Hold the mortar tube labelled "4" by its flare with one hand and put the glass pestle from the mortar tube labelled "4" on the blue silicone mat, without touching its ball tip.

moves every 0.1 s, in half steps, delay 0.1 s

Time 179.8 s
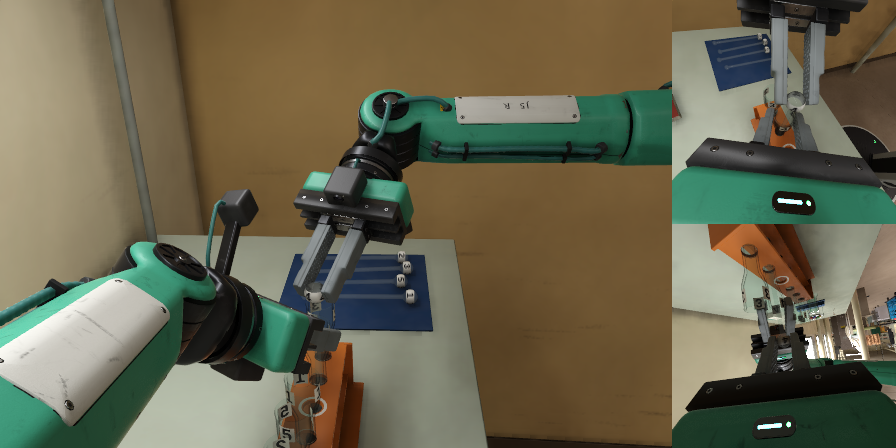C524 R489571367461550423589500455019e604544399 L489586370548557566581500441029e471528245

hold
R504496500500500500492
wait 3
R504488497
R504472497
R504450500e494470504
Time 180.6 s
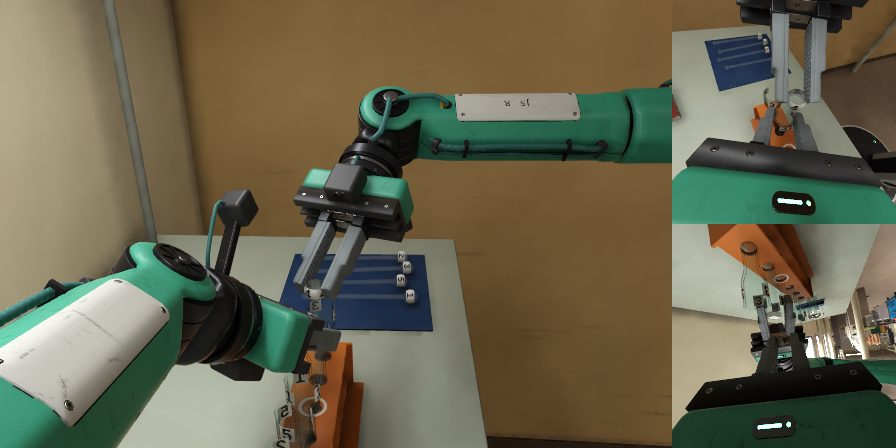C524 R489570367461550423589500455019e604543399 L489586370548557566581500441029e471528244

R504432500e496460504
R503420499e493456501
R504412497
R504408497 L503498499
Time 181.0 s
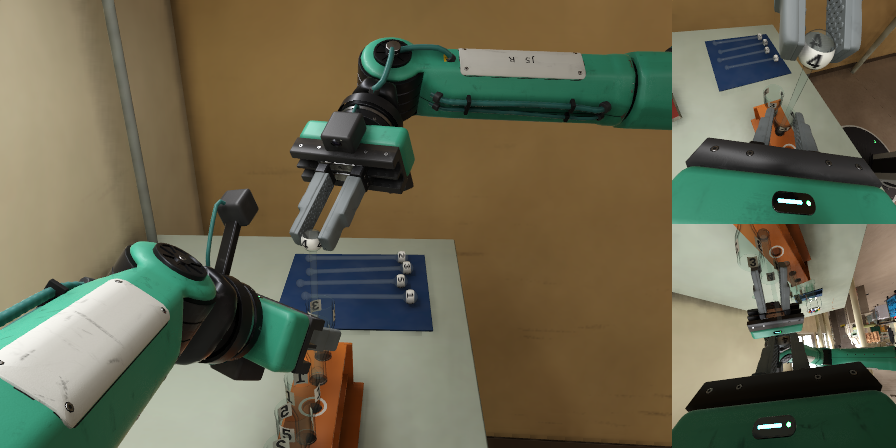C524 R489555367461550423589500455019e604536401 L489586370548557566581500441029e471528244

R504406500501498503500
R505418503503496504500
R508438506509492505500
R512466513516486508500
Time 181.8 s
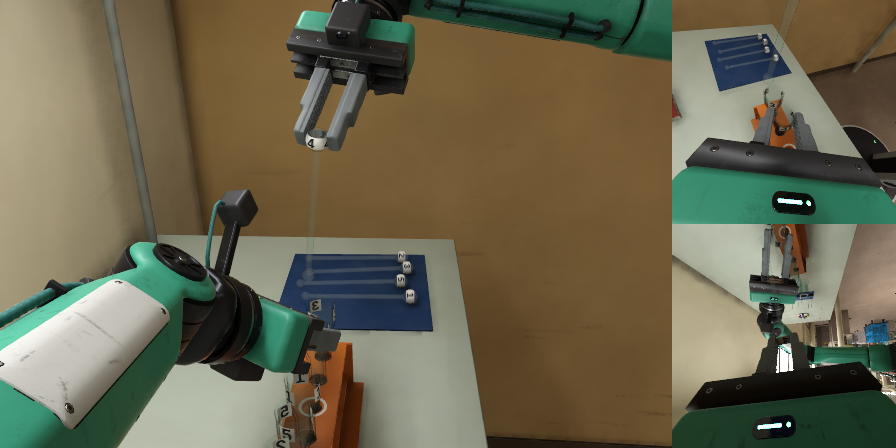C524 R492536372469560427595515472019e601519398 L489586370548557566581500441029e471528244

R517506520528476512500
R519506521528476512500
R518508522527476514500
R518510522525476513500
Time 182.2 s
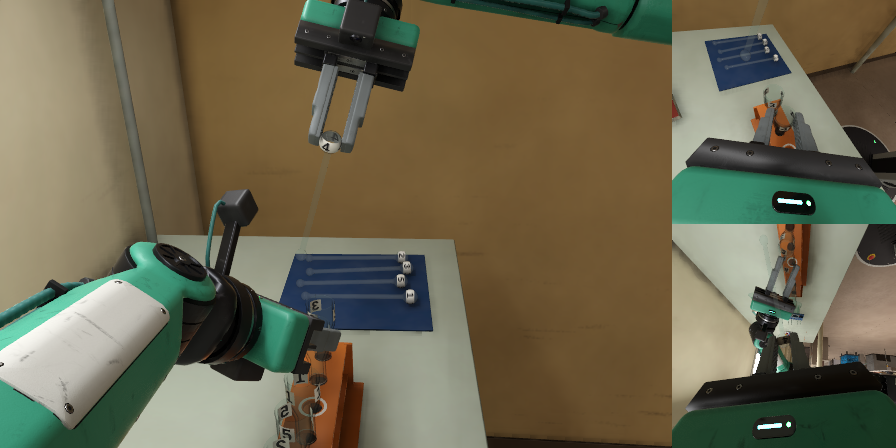C524 R495538376475572435596528494019e599515397 L489586370548557566581500441029e471528244

R518514522526476511500
R517520524528476512500
R518526527527476514500
R520532531525476513500
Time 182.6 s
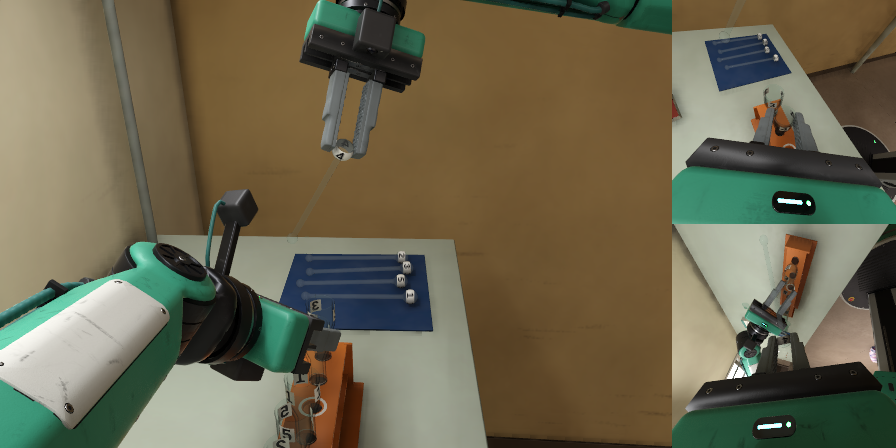C524 R498542382479582446592535518019e600513397 L489586370548557566581500441029e471528244

R521538533525478513500
R521546533525478513500
R520552535525476513500
R520556535527476514500
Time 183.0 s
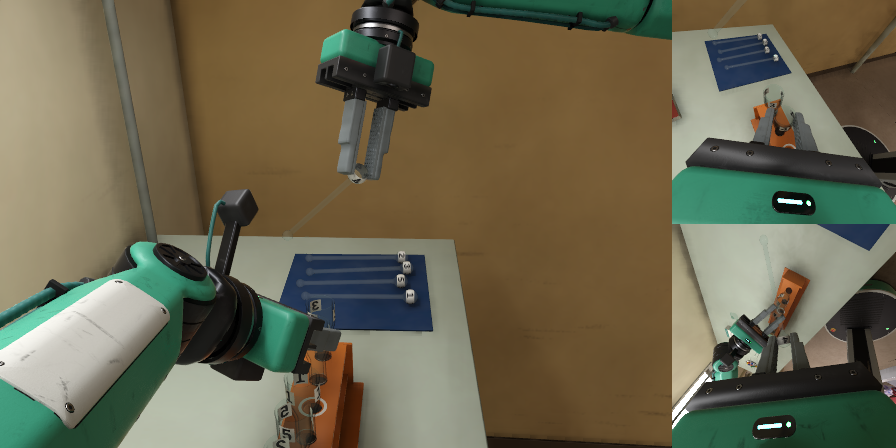C524 R501551389479589459583538540019e605514402 L489586370548557566581500441029e471528244

R521556538527476514500
R523558539525476513500
R521560538525476513500
R519558537528476512500e524516519
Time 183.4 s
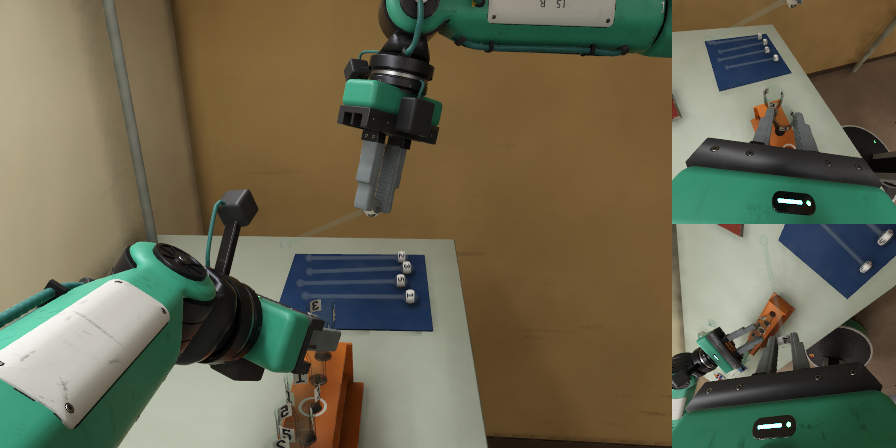C524 R505565397477593472570535562019e611519408 L489586370548557566581500441029e471528244

R519556537528478512500e524516519
R520558535525478513500e526518520
R521560538525476513500
R520556539527476514500
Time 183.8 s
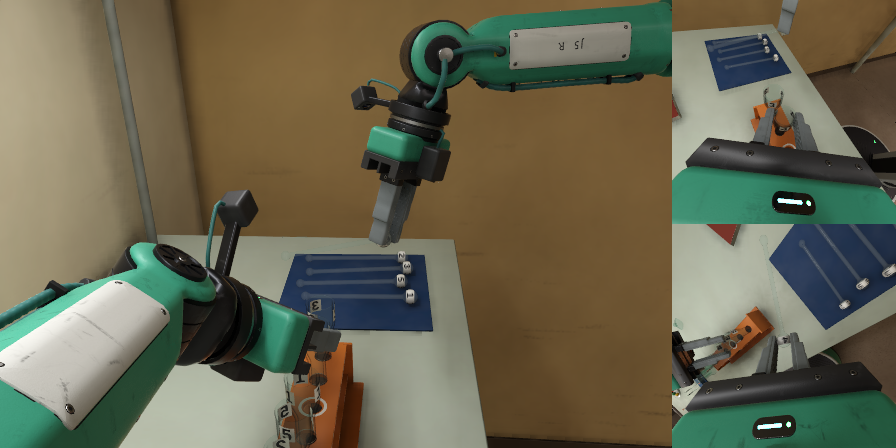C524 R509578406472595487555527579019e617522413 L489586370548557566581500441029e471528244

R519556537525476513500
R519556534525476513500
R517556533525478513500
R513556527523480512500
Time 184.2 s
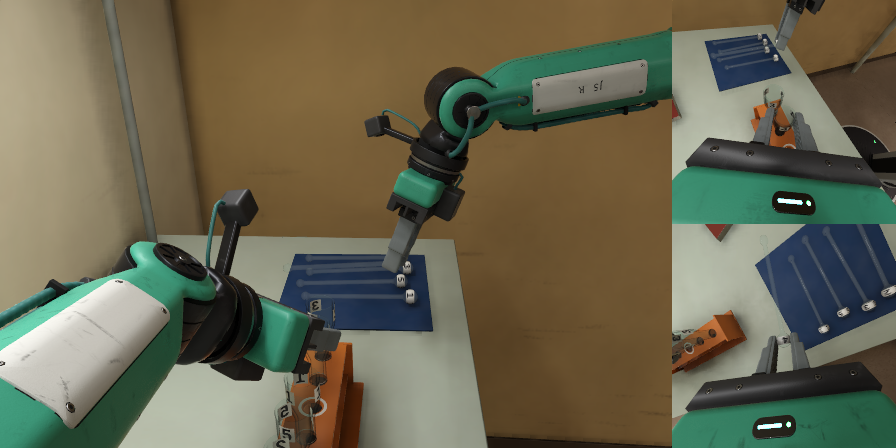C524 R512591414464593499537515592019e624527417 L489586370548557566581500441029e471528244

R509556518520482510500
R504550509518484509500
R503544504514488507500
R502530501511492505500
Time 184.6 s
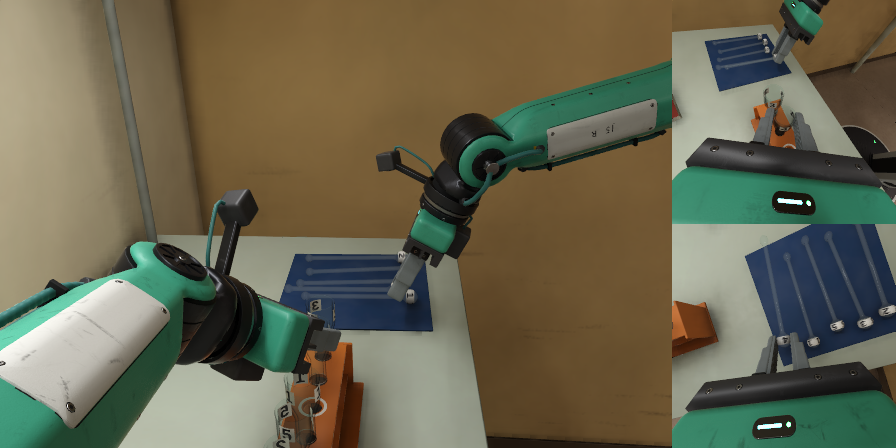C524 R513603417457590508524503597019e628532419 L489586370548557566581500441029e471528244

R503518499507494504500
hold
hold
R503498499
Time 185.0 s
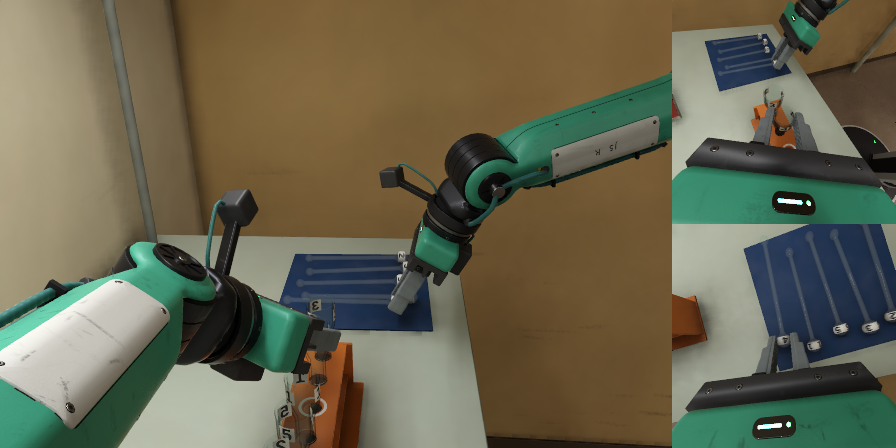C524 R513607418455589510521500598019e628535419 L489586370548557566581500441029e471528244

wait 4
R502498501
hold
R503498499
hold
hold
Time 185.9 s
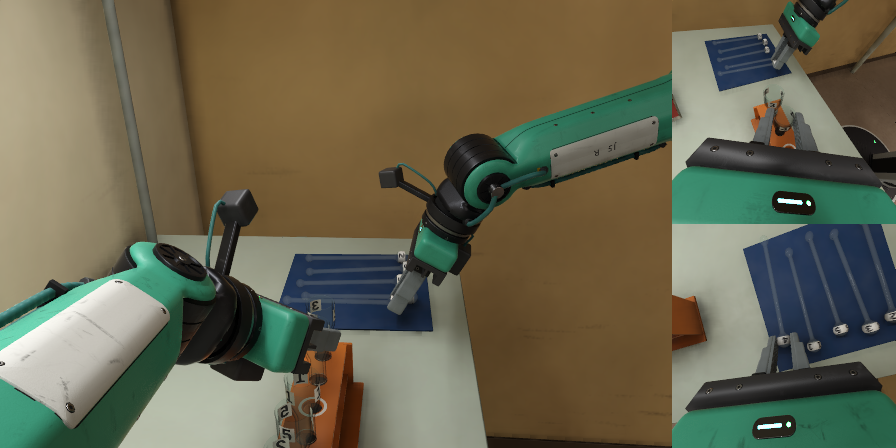C524 R513607418455589510521500598019e628535419 L489586370548557566581500441029e471528244

R503500499
R503504499
R503508499
R503508499
R503508499
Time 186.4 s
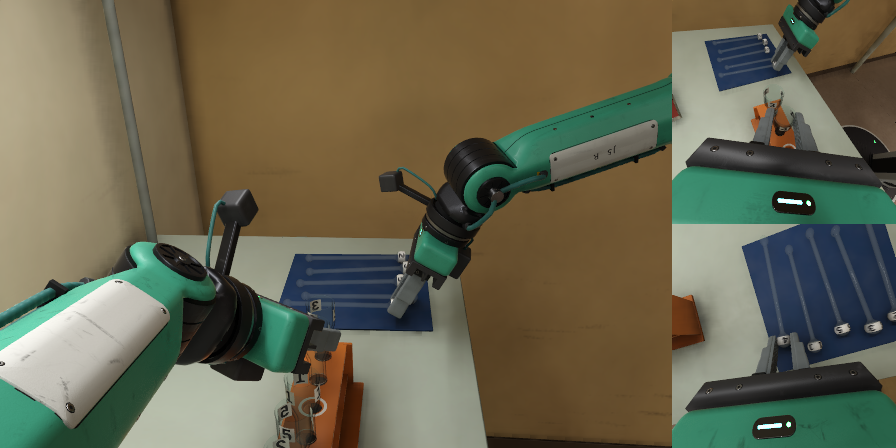C524 R513609418455589510521500598019e628536419 L489586370548557566581500441029e471528244

R503508499
R503508499
R503508499
R503510499
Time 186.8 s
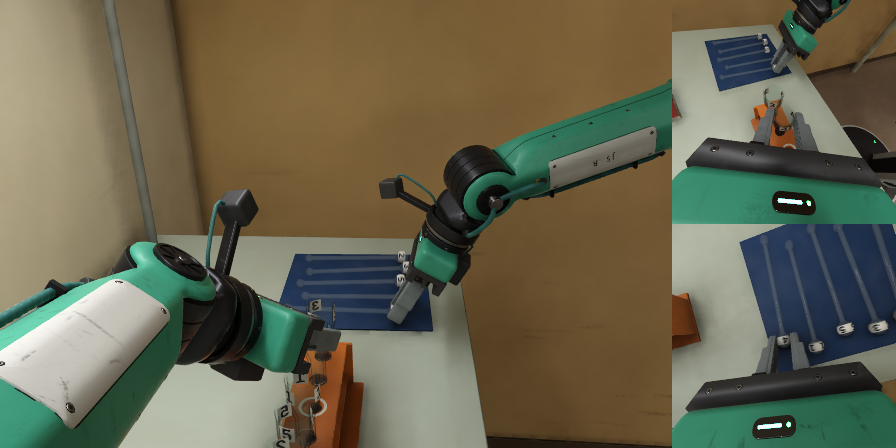C524 R513610418455589510521500598019e628537418 L489586370548557566581500441029e471528244

R503498499
hold
hold
hold
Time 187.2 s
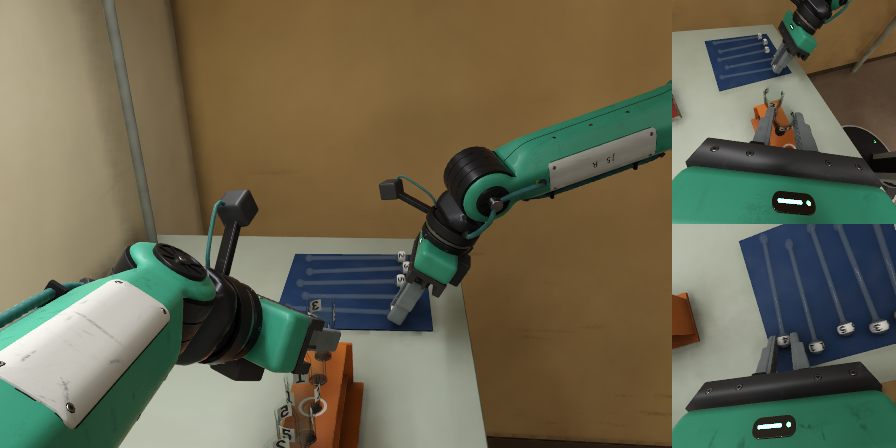C524 R513611418455589510521500598019e628537418 L489586370548557566581500441029e471528244

hold
hold
R503498499500500500510
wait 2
R504492500
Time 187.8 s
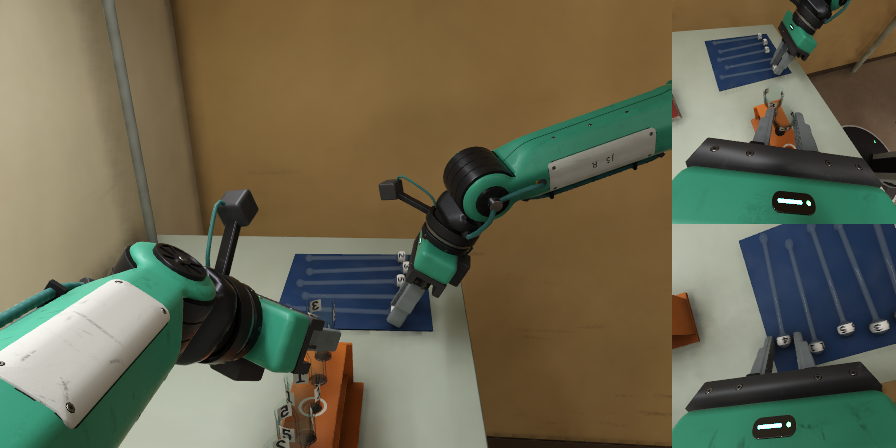C524 R513611418456589510521500598029e627537418 L489586370548557566581500441029e471528244

R504482500 L503498499500500500510
R507464499
R508446497499500502540
R510434498499500502540 L500494496
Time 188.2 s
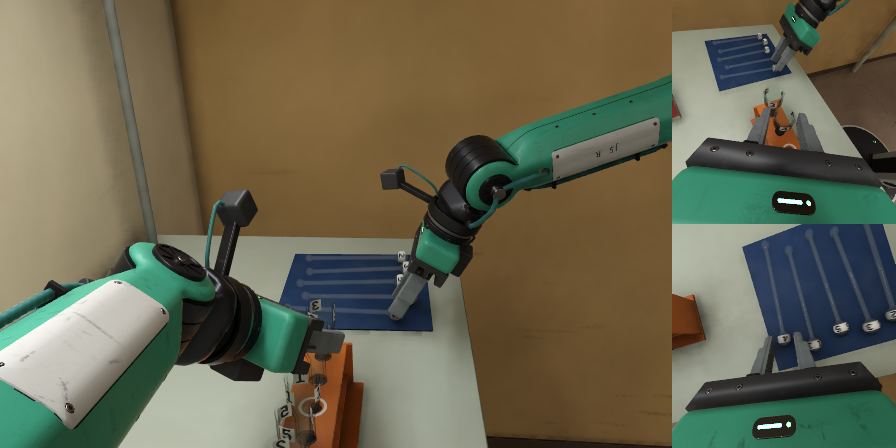C524 R514606418455589510521500598031e628535419 L489586370548557566581500441039e471528244

R511426496500500500538 L496488489
R511418496 L488476478
R511412496 L480466468
R510422498 L475452461
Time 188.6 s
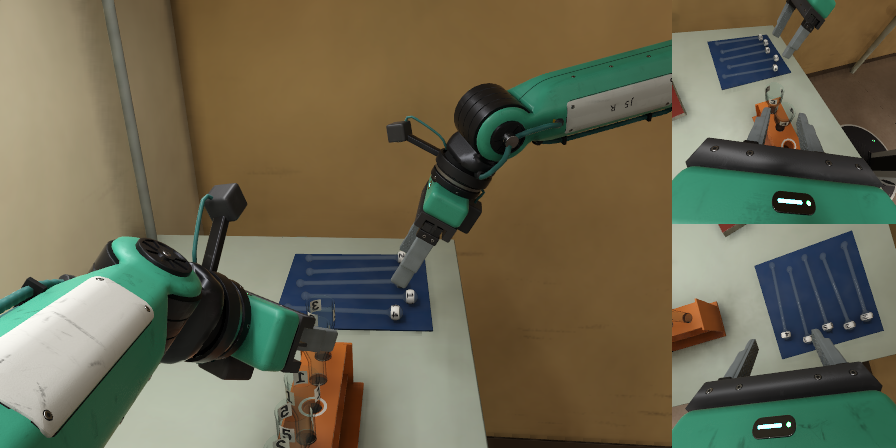C524 R516587417455589510521500598080e632524422 L486582366548557566581500441039e472527240

R507442499 L474442458500500500540
R504466500 L475438461500500500540
L479442467500500500535
L484454474
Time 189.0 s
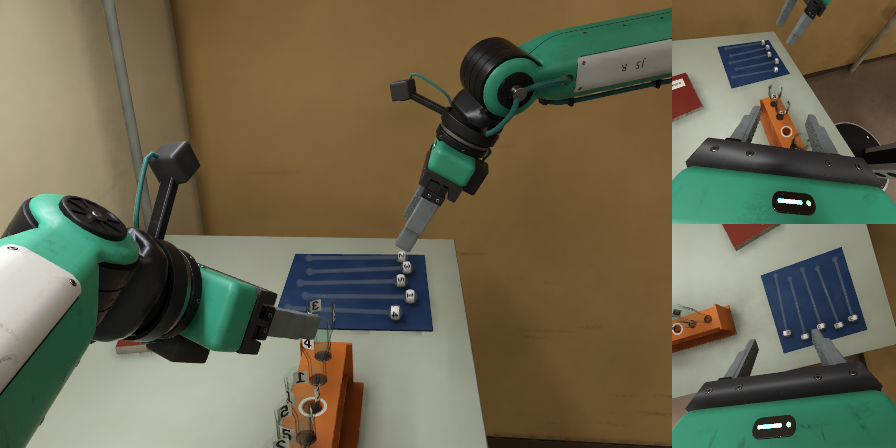C524 R516579417455589510521500598080e633520422 L480570357548557567581500442080e475525231

L491470482
R503498499 L496482491
hold
hold
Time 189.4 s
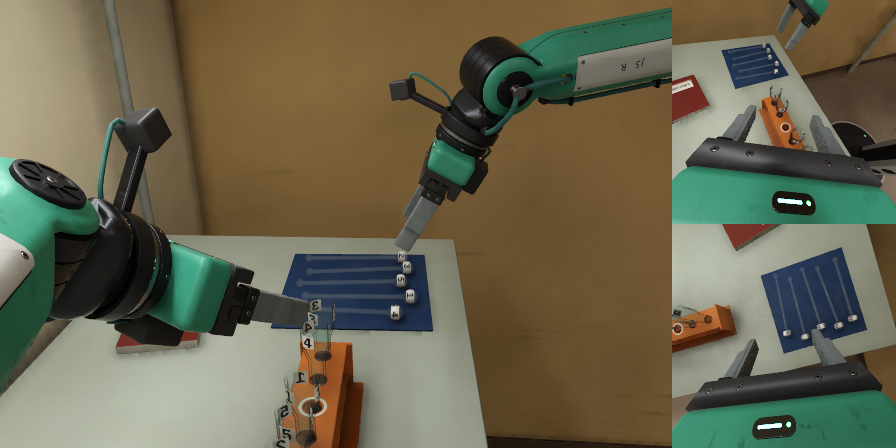C524 R516579417455589510521500598080e633520422 L478566355548557567581500442080e476524229

hold
hold
hold
hold
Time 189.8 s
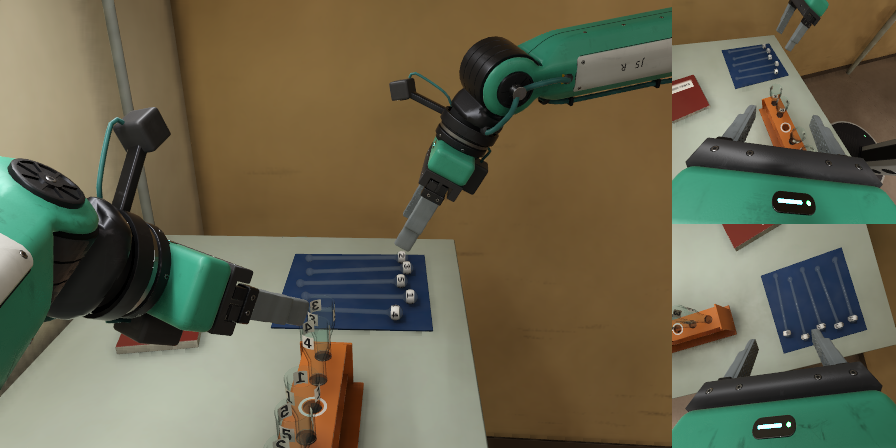C524 R516579417455589510521500598080e633520422 L478566355548557567581500442080e475524229

hold
hold
hold
hold
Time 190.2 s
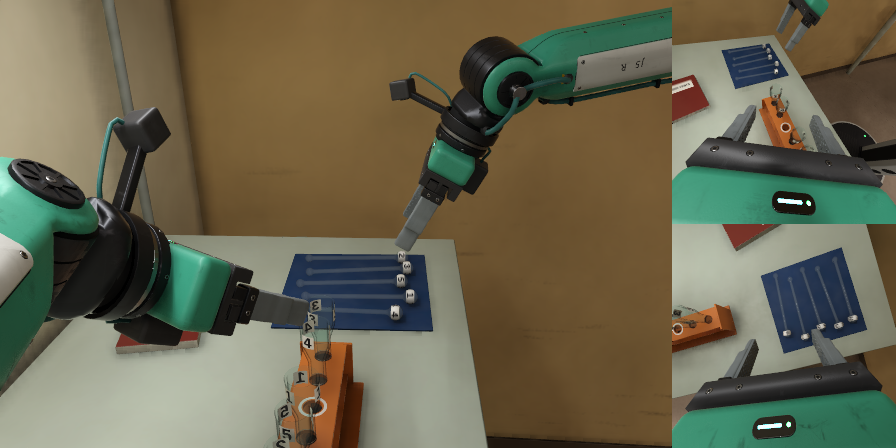C524 R516579417455589510521500598080e633520422 L478566355548557567581500442080e475524229

done
